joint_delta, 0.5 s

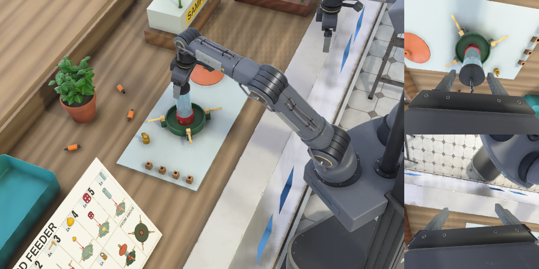R joints -42 21 0 80 -15 93 -7, 380 -20 1247, 0 0 -100, -77 64 0, 110. L joints 29 23 13 63 -28 78 21, 511 491 1177, 16 12 -98, -61 79 0, 75. Torso joints 582. Base. Camera -742 1033 2536, 58 -28 -77, -50 -87 -6

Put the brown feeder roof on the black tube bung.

R500500500501500500500500 L491500500472500528496499 B500500500
